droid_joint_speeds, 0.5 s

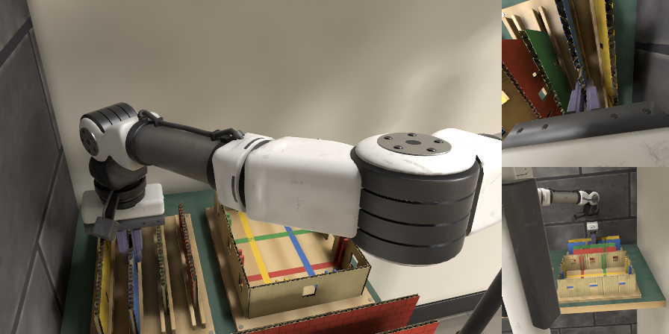R joints -47 93 102 75 -96 -79 -144, 842 111 55, 0 0 -100, 89 45 0, 6. Torso joints 612. Base. Camera 595 505 521, 13 -83 -55, -98 -20 6

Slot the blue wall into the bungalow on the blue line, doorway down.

[-0.03, 0.19, -0.12, 0.03, -0.14, -0.16, 0.02, 1.00, 0.001, 0.000, 0.000, 0.000]
